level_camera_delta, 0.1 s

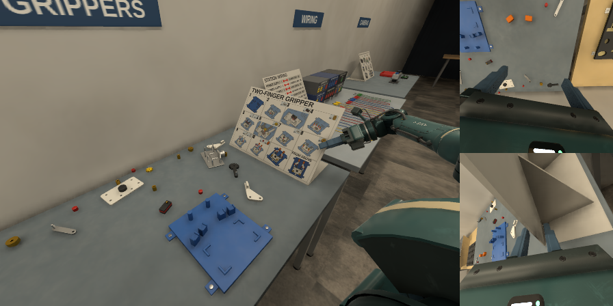R 341 357 581, -77 58 27, 60 52 61, 30. L -376 107 122, 0 100 0, -86 0 -51, 110. Base. Head -31 34. Camera 496, 0 55 83, 100 0 0

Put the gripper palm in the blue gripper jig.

R525478488 L500500500
